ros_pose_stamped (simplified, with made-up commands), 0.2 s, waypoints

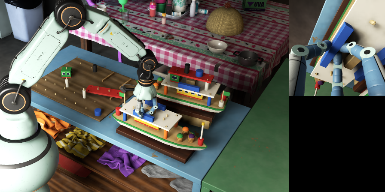R 348 -344 150, -4 0 -100, 100 1 -4, 14, tips 0 -19 147, 9 8 146, -11 9 145. Base. Camera -726 -1010 1124, 70 43 -57, 54 -84 3
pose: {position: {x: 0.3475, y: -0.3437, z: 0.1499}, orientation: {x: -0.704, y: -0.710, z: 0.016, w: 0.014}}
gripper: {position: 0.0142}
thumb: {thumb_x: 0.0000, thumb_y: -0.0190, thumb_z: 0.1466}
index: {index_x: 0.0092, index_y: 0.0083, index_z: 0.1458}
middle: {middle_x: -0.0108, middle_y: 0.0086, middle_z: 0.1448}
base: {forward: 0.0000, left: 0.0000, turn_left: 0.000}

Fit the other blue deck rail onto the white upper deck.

pose: {position: {x: 0.3476, y: -0.3437, z: 0.1498}, orientation: {x: -0.704, y: -0.710, z: 0.016, w: 0.014}}
gripper: {position: 0.0161}
thumb: {thumb_x: 0.0000, thumb_y: -0.0212, thumb_z: 0.1466}
index: {index_x: 0.0113, index_y: 0.0094, index_z: 0.1459}
middle: {middle_x: -0.0129, middle_y: 0.0097, middle_z: 0.1449}
